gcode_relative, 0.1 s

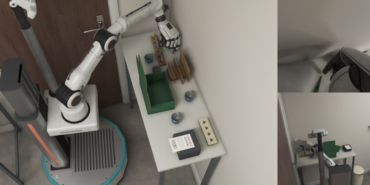R 672 349 26, -16 -17 -97, 70 -71 1, 45, tips 22 21 177, 22 112 178, 9 62 105, -14 57 94, -30 56 85. Base. Camera 383 -953 1541, 3 55 -84, 99 -12 -4

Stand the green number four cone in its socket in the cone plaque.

G91 G1 X-0.9 Y0.3 Z-1.4 A0.0 B0.0 C0.0 S45.1
